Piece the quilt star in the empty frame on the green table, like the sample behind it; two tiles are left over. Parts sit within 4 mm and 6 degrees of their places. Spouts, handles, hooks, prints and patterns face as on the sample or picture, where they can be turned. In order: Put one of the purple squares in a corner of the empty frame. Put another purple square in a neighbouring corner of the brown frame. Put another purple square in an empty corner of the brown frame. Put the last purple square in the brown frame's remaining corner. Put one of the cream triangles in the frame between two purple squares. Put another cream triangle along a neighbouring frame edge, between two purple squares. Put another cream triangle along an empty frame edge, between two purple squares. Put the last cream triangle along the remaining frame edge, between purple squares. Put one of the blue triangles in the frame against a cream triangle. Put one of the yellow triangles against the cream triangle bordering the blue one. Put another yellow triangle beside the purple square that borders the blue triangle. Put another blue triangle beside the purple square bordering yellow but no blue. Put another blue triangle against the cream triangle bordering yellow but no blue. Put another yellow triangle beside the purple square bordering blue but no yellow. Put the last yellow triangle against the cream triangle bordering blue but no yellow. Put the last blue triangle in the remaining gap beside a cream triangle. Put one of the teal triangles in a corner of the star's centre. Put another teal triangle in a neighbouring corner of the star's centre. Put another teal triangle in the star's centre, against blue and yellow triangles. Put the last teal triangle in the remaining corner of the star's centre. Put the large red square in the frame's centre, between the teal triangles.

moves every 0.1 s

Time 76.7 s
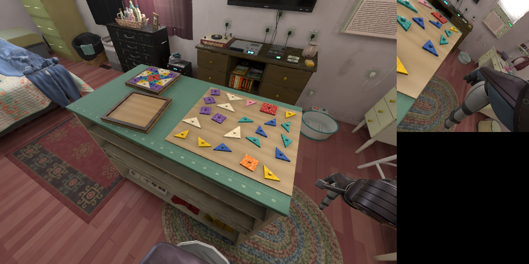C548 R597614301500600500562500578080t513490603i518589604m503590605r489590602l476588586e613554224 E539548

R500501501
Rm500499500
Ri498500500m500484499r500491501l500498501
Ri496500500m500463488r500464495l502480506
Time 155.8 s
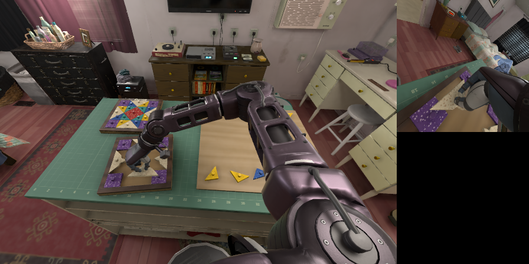C548 R452619322501600500406501465003t513527604i513548606m505537560r492534553l482533548e537558338 E472548

R472513489500498501500
R484512495
R493509498
R498506501500500500500
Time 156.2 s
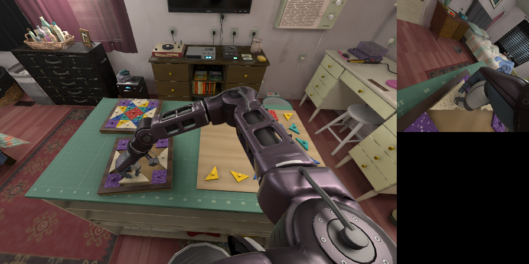C548 R444623319500600500407500464003t513527604i513548606m505537560r492534553l482533548e528562337 E472548

R500504502
hold
hold
hold
R501504506500506500500
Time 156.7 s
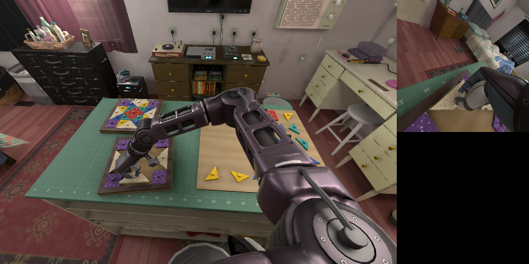C548 R444624319501600500407500464003t513527604i513548606m505537560r492534553l482533548e528562337 E472548

R501507510500512500500
R501508510500514500500
R500508507500513500500e501498500
R500509504
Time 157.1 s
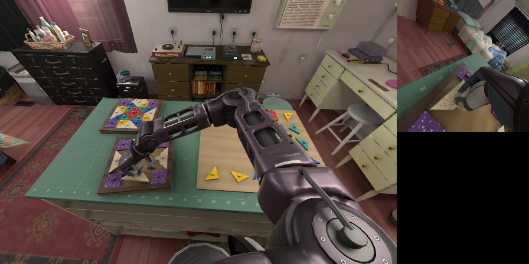C548 R444627322501600500402501481003t513527604i513548606m505537560r492534553l482533548e529563337 E472548

R500509501500501501500
R500507498500494500500
R499504495500489500500
R499502493500486500500
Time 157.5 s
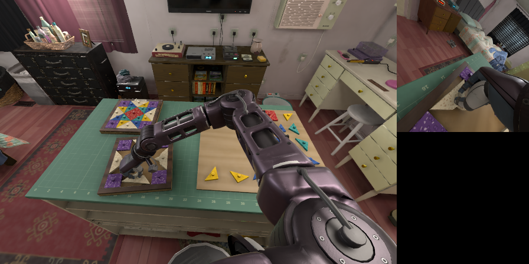C548 R444630321501600500403501477003t513527604i513548606m505537560r492534553l482533548e528564337 E472548

R499502493499485500500
R499503496499490500500
R500504500
R501504501t501503499m500500499r500501499l500500499
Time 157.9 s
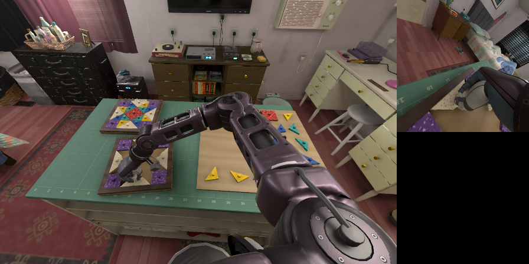C548 R443631318501600499408500462003t513527604i513548606m505537560r492534553l482533548e526565336 E472548

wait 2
R501502501t501502500i500499500
R501501501t500500501i500500501m500500501r500499501l500500501
Rt500498500i500502500
Rt500496500i500504500
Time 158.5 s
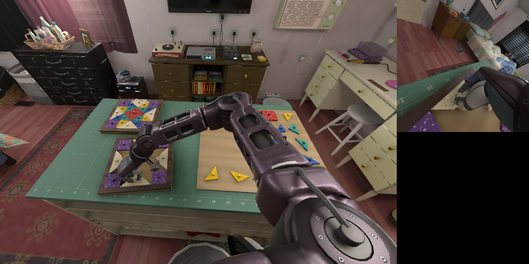C548 R443630318501600499408500462004t513526605i513549606m505537560r492534553l482533548e526565336 E472548

R500501502t500491500i499512499
R500498502t500494500i499513499m500500501r500500501l500500501
R502491502i499511499r500500502
R506484503500502500500i500502500m500500501l500500501
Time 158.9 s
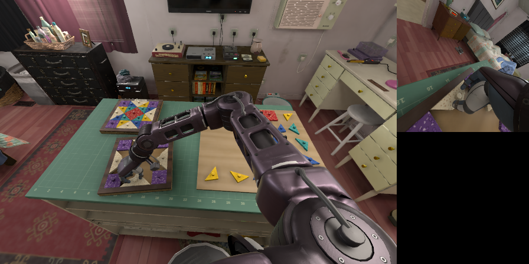C548 R444629318501600499408500462017t512519605i512562605m505537561r492534554l482533549e527564336 E472548

R518481508500507500500m500500501l500500501
R533481512500513500500i500497500
R545486516500517500500i500498500m500500501e548481501
R551491518500518500500
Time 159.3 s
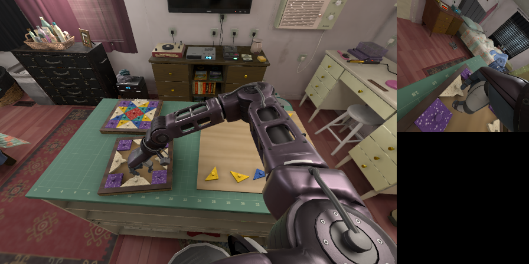C548 R456621322501600500403500477017t512519604i513560605m505537562r492534555l482533550e541558338 E472548

R553496519500519500500
R554500519500519500500
R554501519499519500500
R554501519499519500500
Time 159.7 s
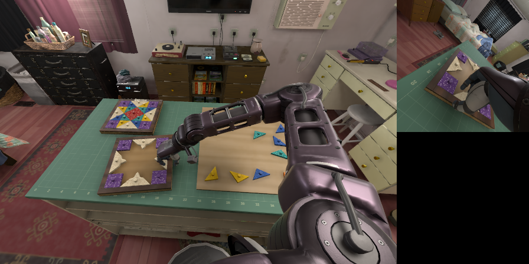C548 R475620329500600500400500501017t512519604i513560605m505537562r492534555l482533550e565556332 E472548

R554501519500519499500
R554502519500519499500
R554502519500519499500
R554501519500519500500
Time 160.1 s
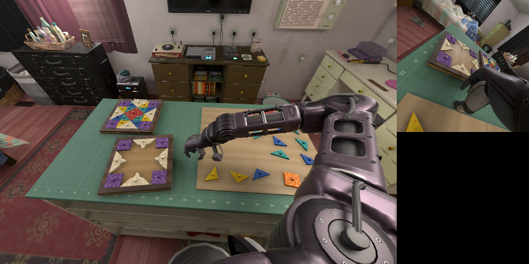C548 R500620337500600500405500532017t512519604i513560605m505537562r492534555l482533550e585556320 E472548

R554501519500519500500
R554501519500519499500
R554502519500519499500
R554501519500519500500
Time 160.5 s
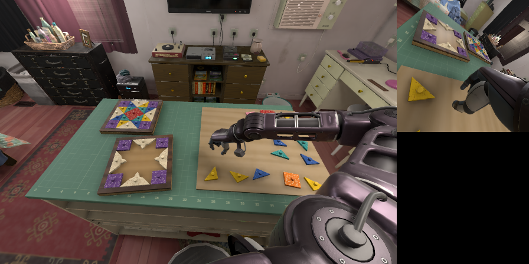C548 R523620344500600500418500557017t512519604i513560605m505537562r492534555l482533550e598553305 E472548

R554501520500519500500
R554501519500519500500e516496468
R554502519500519499500e513497471
R554501519500519499500e511498474
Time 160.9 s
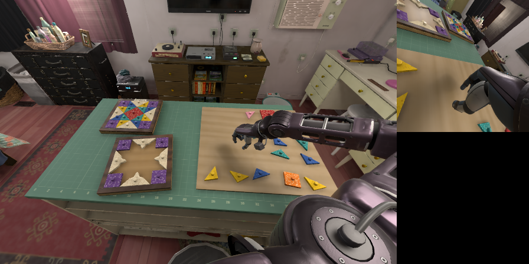C548 R545619352500600500437500577017t512519604i513560605m505537562r492534555l482533550e605551293 E472548

R554501519500519500500e508497477
R555502519500519500500e506499481
R554502519500519500500e505499485
R554503519500519499500e504500489
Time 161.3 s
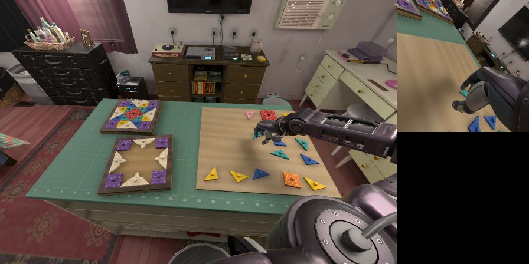C548 R565620358500600500457500590017t512519604i513560605m505537562r492534555l482533550e608551286 E472548

R553506519500519499500e502500493
R551510518500519500500e500501498
R541514515500515500500e499501502
R530517511500510499500
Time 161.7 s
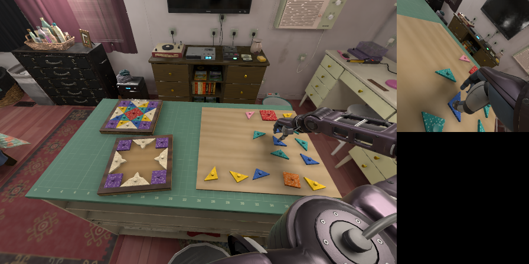C548 R588623366499600500485500599017t512519604i513560605m505537562r492534555l482533550e608551286 E472548

R517515507500506499500
R508511504
R503508502
R501505502
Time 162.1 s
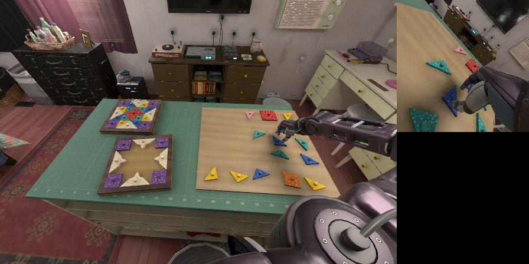C548 R592628368500600500490500599017t512519604i513560605m505537562r492534555l482533550e607552289 E472548

R500503501
hold
hold
hold
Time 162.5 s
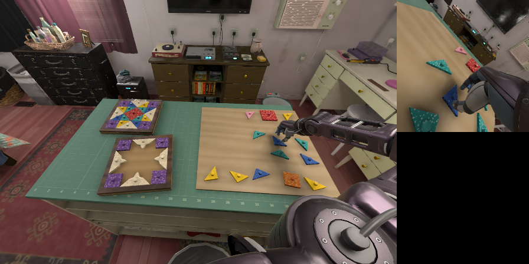C548 R592628368500600500490500599017t512519604i513560605m505537562r492534555l482533550e607552289 E472548

R500508501t500505500i500495500
R500513501
R500513501t500505500i500495500
R500509501t500504500i500495500
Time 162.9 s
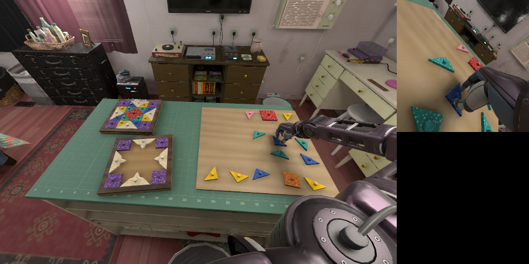C548 R592632367500600500490500599009t513524604i513555605m505537562r492534555l482533550e606552290 E472548

Rt500504500i500495500
Rt500504500i500495500
Rt500504500i501495500
Rt500504500i501495500
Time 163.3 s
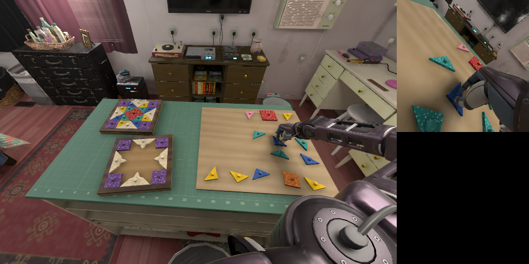C548 R592632367500600500490500599002t513528605i513550606m505537562r492534555l482533550e606552291 E472548

Rt500501499i500498499
Rt500501499i500498499m500500499
R500501502r500500499l501500499
R500498502t500503500i500497500
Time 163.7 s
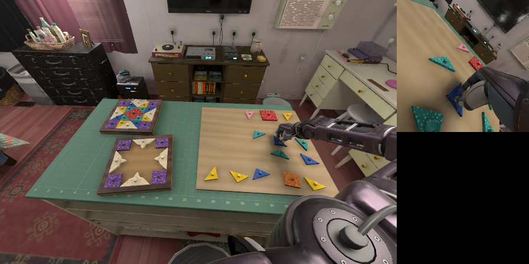C548 R592632367500600500490500599002t513528604i513549605m505537561r492534555l482533549e606552291 E472548

R500491501m500500499
R499484501
R488476501500499501500t500503499
R474473500500498501500
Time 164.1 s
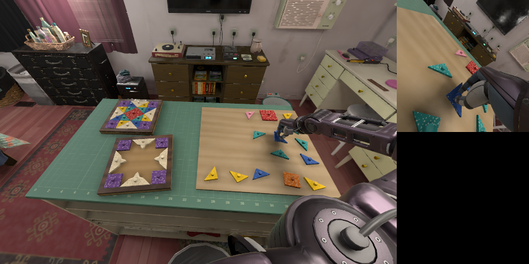C548 R589624367500600500489500599000t513530604i513548606m505537561r492534554l483533549e607551288 E472548

R459478499500498500500i500497499
R449487499500498500500
R443494499500497500500
R442498498499497500500
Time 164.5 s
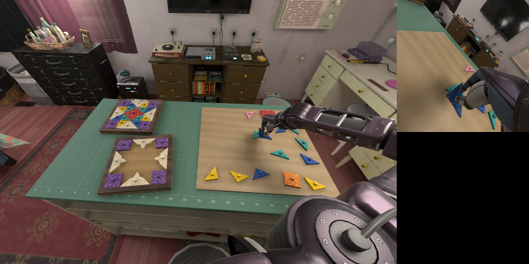C548 R567618366500600500486500599000t513530604i513547606m505537561r492534554l483533549e606551290 E472548

R442500498499497500500
R442501498500497501500
R442502498500497501500
R442502498499497500500
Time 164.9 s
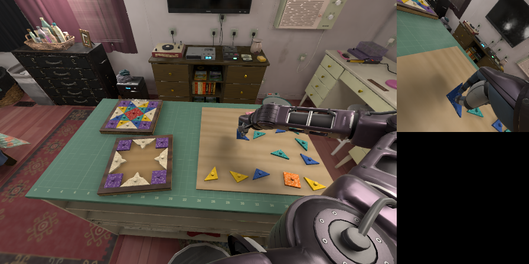C548 R546618365500600500482500598000t513530604i513547606m505537561r492534554l483533549e600552302 E472548

R442502498499497500500e475502536
R442502498500497500500e470499537
R442501498e466499536
R442501498500497501500e462502534
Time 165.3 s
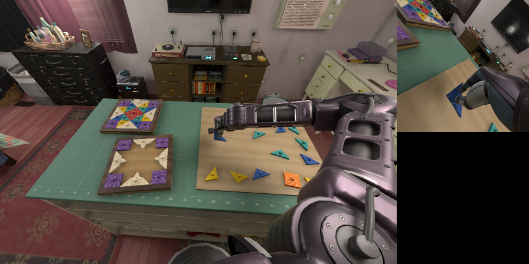C548 R519618363500600500478500598000t513530604i513547606m505537561r492534554l483533549e587553318 E472548

R442501498500497501500
R444501498500497500500
R442501498500497500500
R442501498500497500500
